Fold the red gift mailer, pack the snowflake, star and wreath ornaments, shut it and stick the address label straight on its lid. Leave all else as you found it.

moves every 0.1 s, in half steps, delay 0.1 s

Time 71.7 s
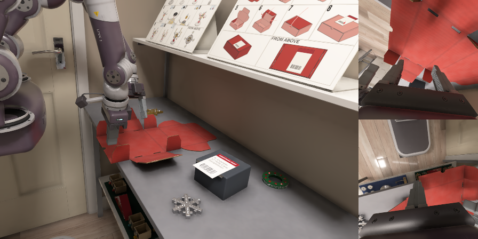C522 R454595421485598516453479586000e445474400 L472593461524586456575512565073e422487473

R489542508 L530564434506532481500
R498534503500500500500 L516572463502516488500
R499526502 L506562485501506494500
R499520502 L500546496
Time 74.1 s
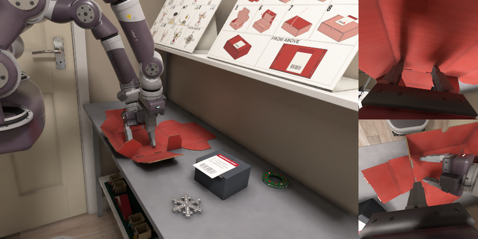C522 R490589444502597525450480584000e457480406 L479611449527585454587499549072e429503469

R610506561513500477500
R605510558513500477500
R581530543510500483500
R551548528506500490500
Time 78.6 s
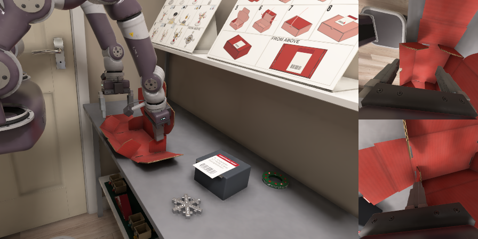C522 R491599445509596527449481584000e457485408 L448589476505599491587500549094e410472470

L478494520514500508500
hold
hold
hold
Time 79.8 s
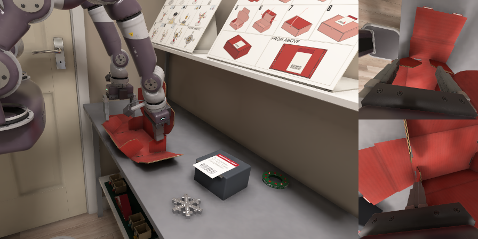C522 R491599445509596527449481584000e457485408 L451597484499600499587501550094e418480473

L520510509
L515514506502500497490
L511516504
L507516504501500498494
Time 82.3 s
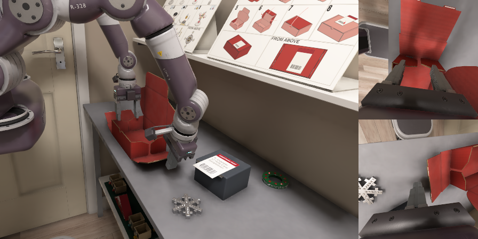C522 R502603408482593532453463580000e475493383 L458598486500600500586500550065e421483474

R480516537507500504507
R475498545507500504500
R478474540
R480460532
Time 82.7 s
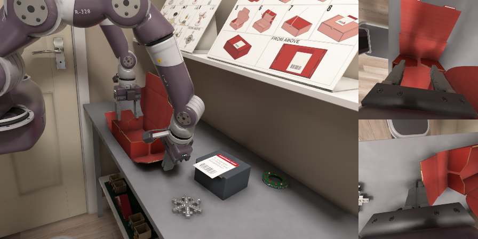C522 R499605416480591536454459579003e474494387 L458598486500600500586500550065e421483474

R481458530502500501500
R481464530505500503511
R481472530510500506500
R479478534511500509515
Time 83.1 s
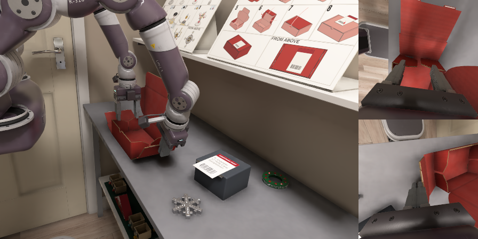C522 R496597421479590537455457578012e471489389 L458598486500600500586500550065e421483474

R476482539508500507500
R473488544503500502510
R476492544498500499500
R476498539495500497509
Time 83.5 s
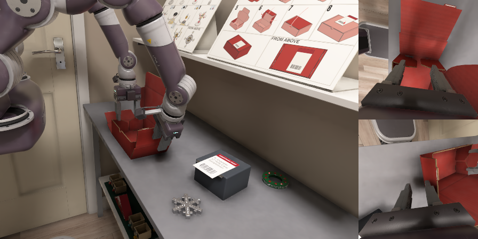C522 R491593430476588542457452576036e467486393 L458598486500600500587500550065e421483474

R478504536493500496500
R478508536493498496500
R477510537493498496500
R478514536500500500490
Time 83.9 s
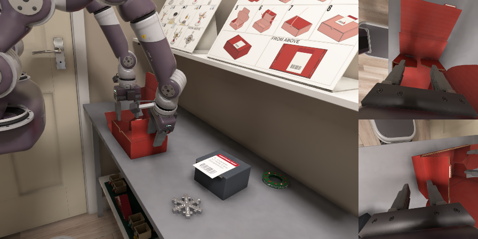C522 R486594437478590537455457578045e464486400 L458598486500600500587500550065e421483474

R479518534509500505500
R483526527498500499503
R486530517468500484500
R490534510448500471506
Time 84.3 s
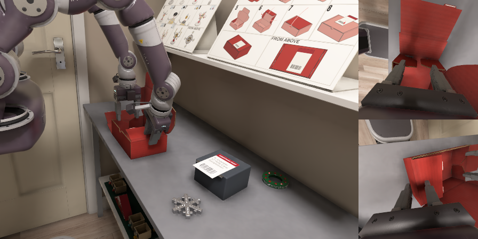C522 R483599443479592535455460580040e462488406 L458598486500600500587500550065e421483474

R493536512443498466500
R498536508450500470496
R505534498465500476500
R509524489482500488484
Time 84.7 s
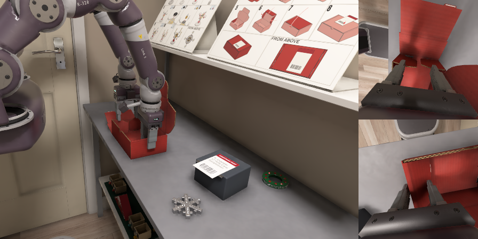C522 R482606444500600498450502587042e456491421 L458598486500600500587500550065e421483474

R510512487496500495500
R507508488504500500490
R507508488505500503490
R508508486503500502490
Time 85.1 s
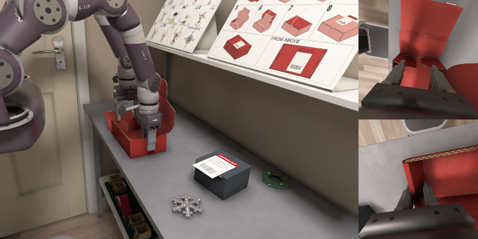C522 R482607443501600498450502587026e457491419 L458598486501600500586500550065e421483474

R508508486503500502490
R508508486502500501490
R508508486497500498490
R505512487491500495490
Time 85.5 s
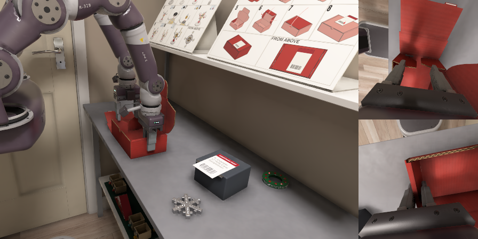C522 R483607443498600504450496586018e459491417 L458598486501600500586500550065e421483474

R504518489488500493500
R504520489484500491500
R504520489484500491500
R503518490486500492500
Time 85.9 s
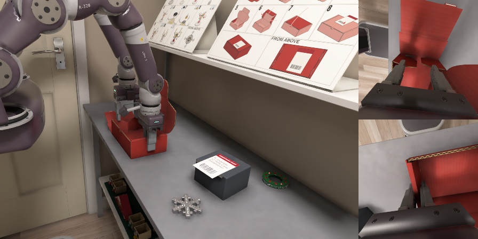C522 R483607442501600500450501587016e458491418 L458598486501600500586499550065e421483474

R502518492485500494500
R500516496496500500515
R498512499508500507500
R499508502511500509500
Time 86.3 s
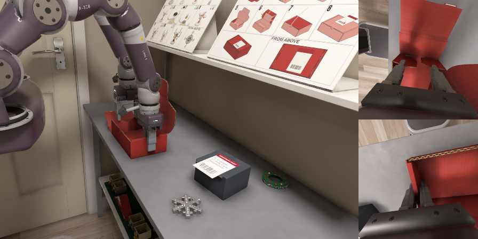C522 R483609442503600495450505587030e458492420 L458598486500600500586500550065e421483474

hold
hold
hold
hold
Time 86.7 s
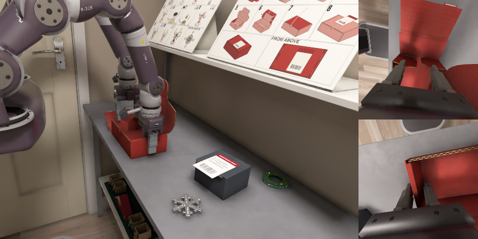C522 R483609442500600500450500587030e459492419 L458598486500600500586500550065e421483474

hold
R498496499505500503496
R500494500514500499500
R512496507530500466500
R524496514541500434500
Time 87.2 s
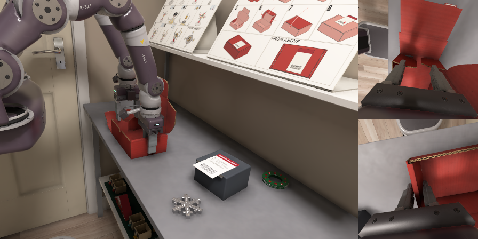C522 R484609443502600507450495586026e459491417 L458598486500600500586500550065e421483474

R522494514539500430500
R516494509526502446491
R510500503508506465500
R506506497495508481493
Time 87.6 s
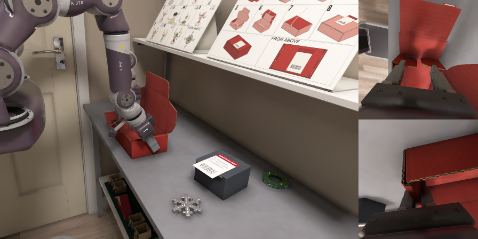C522 R488608445545584528449498586019e453492419 L458598486500600500586499550065e421483474

R505510496494506490500
R504512497497504494500
R503516499500502491500
R504520500504502489500
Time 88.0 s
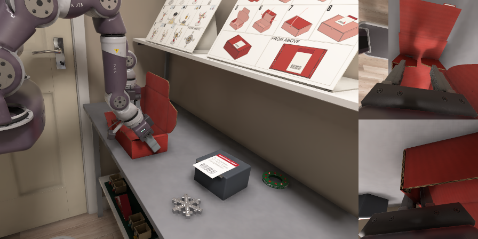C522 R489608445551582526451502587017e452493421 L458598486501600500586499550065e421483474

R504520500505502487500
R500514500505502487490
R500512500504502489500
R498510499503502490500
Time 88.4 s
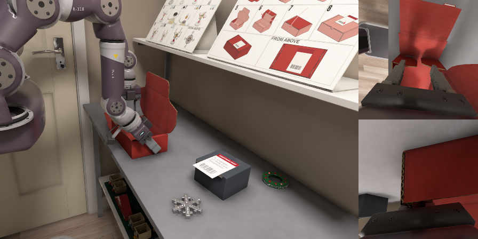C522 R489609445555578530450501587014e453496422 L458598486500600500586500550065e421483474

R498512499501506489493
R498512499500506491493
R498514499500506491493
R498516499500506491506
R498518499
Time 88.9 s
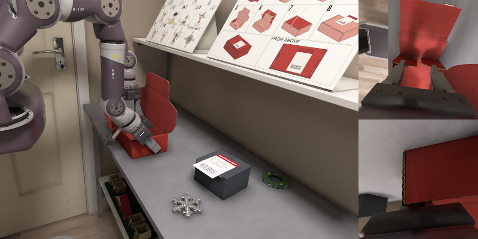C522 R489609445555578531450501587014e453497422 L458598486500600500587500550065e421483474

hold
hold
R497514498501504494510
R497516498501504494506
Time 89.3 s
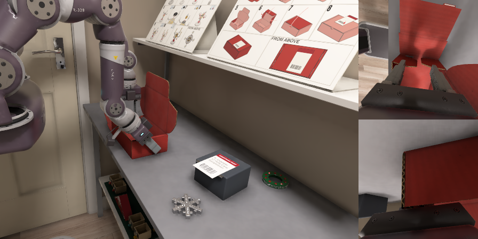C522 R489610445556577530451502587024e453497422 L458598486500600500587500550065e421483474

hold
R496504500499500506506
R490492501496494523500
R491486500493494533500
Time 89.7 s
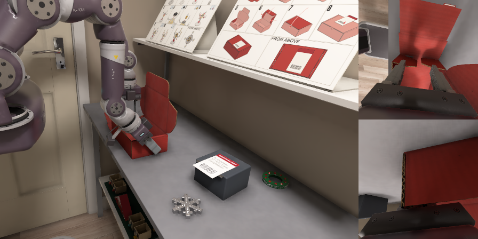C522 R489610445553580529450501587022e453496421 L458598486500600500587500550065e421483474

R488492493486496542500
R481500489470500559500
R475500484456502574504
R479498488462502557500
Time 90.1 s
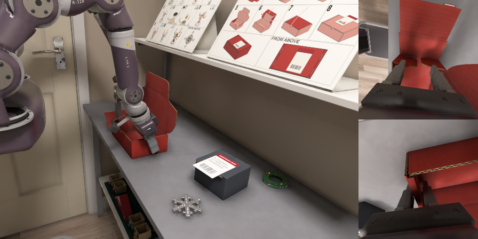C522 R485609443516597516449495586030e458489417 L458598486500600500587500550065e421483474

R490498492475500520500
R497500498
hold
hold
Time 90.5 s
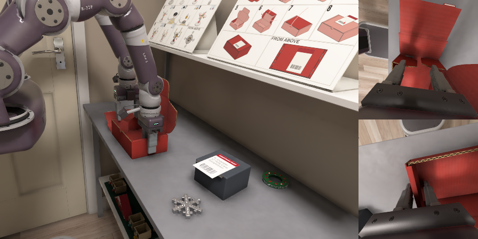C522 R483609442500600500450500587030e459491419 L458598486500600500587500550065e421483474

R501500498498500499486
R502502497497500501470
R501502498498500499500
R501502498497500498500
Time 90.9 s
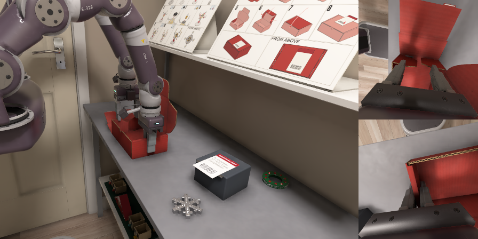C522 R483609442500600499450501587014e459491419 L458598486500600500587500550065e421483474

hold
R501504498 L495504502499498502486
R500504500498502499500 L491468511496480500500
L487430523489460499460
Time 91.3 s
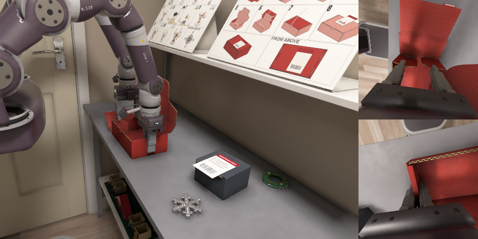C522 R483609442501600498450502586014e459491419 L458598486500600500586500550057e421483474

L479430538484440500460
R499504497 L467456551480424503479
L463478557478418506500
L462488559477418508500
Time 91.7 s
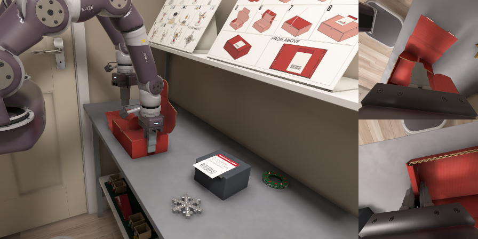C522 R484609442501600498450502587014e459491419 L453585495503599488552509585000e411476483

L465494558477418508500
L465494558477420508500
L465494558477420508500
L466500557477422508500
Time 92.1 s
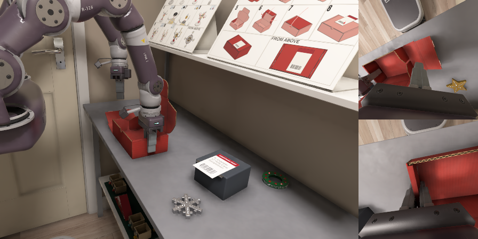C522 R484609442501600498450502587014e459491419 L445584508509596473495527596000e405477495

L470530550483436506500
L475564541488454505500
L483582530494476503500
L490580517
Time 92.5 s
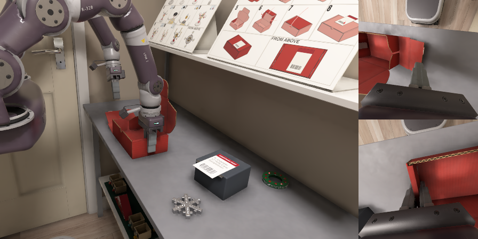C522 R484609442501600498450502587014e459491419 L439593519518593467455538581000e403486506

L494552506
hold
hold
hold
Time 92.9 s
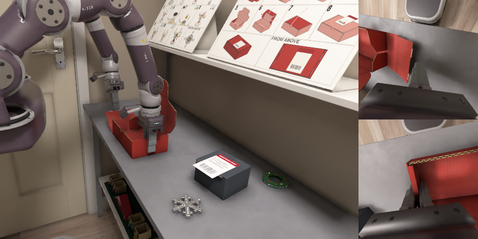C522 R484609442501600498450502587014e459491419 L438602521518593467454538580000e404491509

hold
L499500497
L500512496
L502532497500498500500
